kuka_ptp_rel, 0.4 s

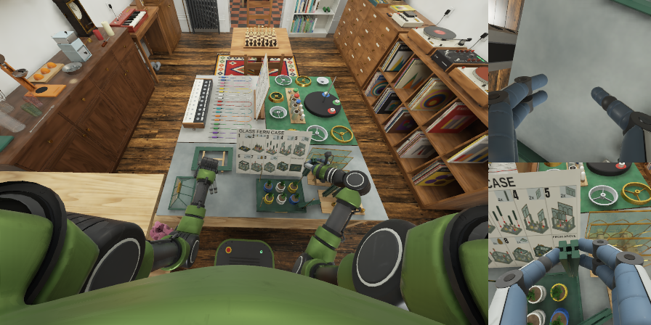R joints 31 -9 122 57 -92 53, 515 -309 278, 76 -1 -65, 1 -100 3, 17, tips 0 -17 144, 12 17 146, -12 17 146. L joints -6 0 92 -15 -75 -154, 447 204 67, -33 -1 -94, 89 34 -31, 55, tips 0 36 145, 12 -36 147, -12 -36 146. Torso joints 781. Base. Camera 100 3 951, 51 3 -86, 5 -100 0

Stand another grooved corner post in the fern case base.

R: PTP_REL {A1 -0.06, A2 -1.32, A3 -10.55, A4 0.51, A5 6.44, A6 -10.00}
R: GRIP(2.0)
L: GRIP(55.2)
